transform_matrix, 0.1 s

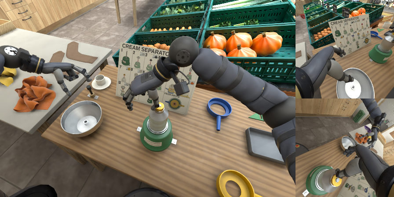R 404 73 1022, -1 0 -100, -18 98 0, 61, tips 25 13 123, 23 89 125, 6 89 126, -10 40 66, -22 39 59. L 487 363 992, -25 -53 -81, -90 44 -1, 84, tips 15 3 124, 24 -97 125, 6 -96 125, -10 -40 66, -21 -40 59. Base. Head 9 50. Camera 121 15 1406, 63 9 -77, 15 -99 0
right matrix: -0.983 -0.184 -0.008 0.404 -0.184 0.983 0.003 0.073 0.007 0.005 -1.000 1.022; gripper: 0.061; thumb: 0.025 0.013 0.123; index: 0.023 0.089 0.125; middle: 0.006 0.089 0.126; ring: -0.010 0.040 0.066; little: -0.022 0.039 0.059
left matrix: -0.362 -0.899 -0.247 0.487 -0.727 0.438 -0.529 0.363 0.584 -0.012 -0.812 0.992; gripper: 0.084; thumb: 0.015 0.003 0.124; index: 0.024 -0.097 0.125; middle: 0.006 -0.096 0.125; ring: -0.010 -0.040 0.066; little: -0.021 -0.040 0.059
base: 0.000 0.000 0.000
head: 0.151 0.880

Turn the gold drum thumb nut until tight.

right matrix: -0.981 -0.196 0.000 0.428 -0.196 0.981 0.002 0.064 0.000 0.002 -1.000 1.019; gripper: 0.080; thumb: 0.005 -0.006 0.120; little: -0.021 0.039 0.059
left matrix: -0.359 -0.899 -0.250 0.491 -0.728 0.438 -0.527 0.361 0.584 -0.007 -0.812 0.991
head: 0.153 0.880
